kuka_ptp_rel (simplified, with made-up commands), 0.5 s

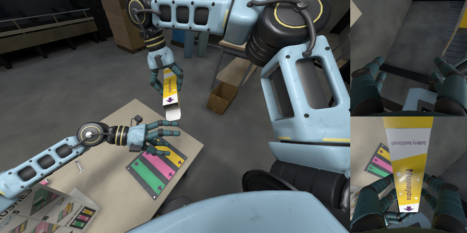R joints 123 19 -113 74 -55 107 -23, 473 -134 1299, -23 -20 -95, -29 -92 27, 46, tips 19 -31 131, 19 31 131, -19 31 131, -19 -31 131. L joints 55 44 -70 124 -61 41 -49, 309 -76 1215, -27 -92 -28, 2 -30 95, 100, tips 19 59 131, 19 -58 131, -19 -59 131, -19 59 131. Torso joints 871. Base. Head -20 50. Camera 126 -26 1566, 60 -22 -77, -34 -94 0

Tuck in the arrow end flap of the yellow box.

R: PTP_REL {A1 0.02, A2 0.02, A3 0.02, A4 0.06, A5 0.01, A6 0.00, A7 0.05}
R: GRIP(31.0)
L: PTP_REL {A1 0.74, A2 -1.62, A3 0.72, A4 -2.68, A5 0.94, A6 1.41, A7 -0.49}
L: GRIP(100.7)
